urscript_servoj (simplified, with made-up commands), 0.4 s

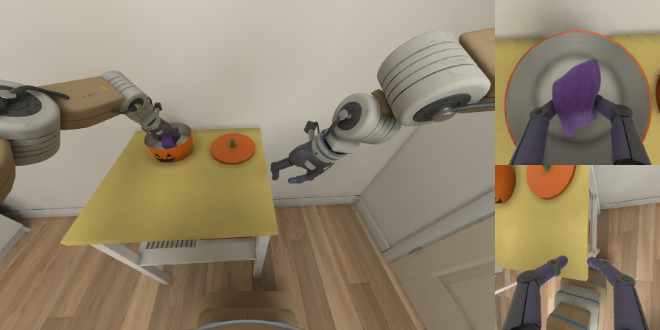R joints 125 27 -109 121 -54 3 -82, 405 -98 131, 27 33 -90, 2 -94 -33, 30, tips 0 -23 146, 0 23 146. L joints 102 15 -128 40 -46 15 -138, 675 317 46, 48 3 -88, 6 -100 0, 7, tips 0 15 146, 0 -8 145. Torso joints 371. Base. Head 0 46. Camera 118 0 480, 69 0 -72, 0 -100 0
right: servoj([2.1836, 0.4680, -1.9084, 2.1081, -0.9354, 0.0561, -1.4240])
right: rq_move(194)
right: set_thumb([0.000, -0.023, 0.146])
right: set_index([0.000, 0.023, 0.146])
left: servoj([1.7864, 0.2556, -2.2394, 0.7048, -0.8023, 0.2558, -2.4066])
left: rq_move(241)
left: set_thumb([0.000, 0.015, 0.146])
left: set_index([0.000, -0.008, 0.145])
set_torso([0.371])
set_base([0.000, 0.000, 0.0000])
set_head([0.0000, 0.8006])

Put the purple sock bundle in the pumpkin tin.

right: set_thumb([0.000, -0.024, 0.146])
right: set_index([0.000, 0.024, 0.147])
left: servoj([1.7307, 0.2198, -2.2624, 0.6156, -0.7635, 0.2843, -2.4151])
left: rq_move(255)
left: set_thumb([0.000, 0.004, 0.141])
left: set_index([0.000, 0.005, 0.139])
set_base([0.000, 0.000, 0.0001])
